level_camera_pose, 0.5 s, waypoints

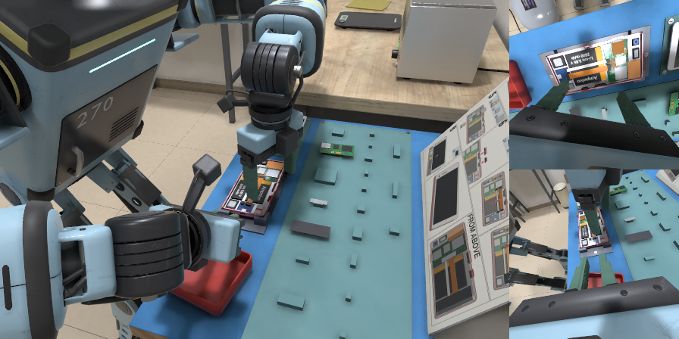R -62 396 395, 25 58 77, 95 0 -31, 20. L 14 422 520, 0 100 0, 70 0 72, 88. Base. Camera 468, -2 61 79, 100 4 0
R484599349525558577595500469020 L504605380500600500570500572088 B500500500

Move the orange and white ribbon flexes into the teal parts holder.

L495606382499600500532500595088
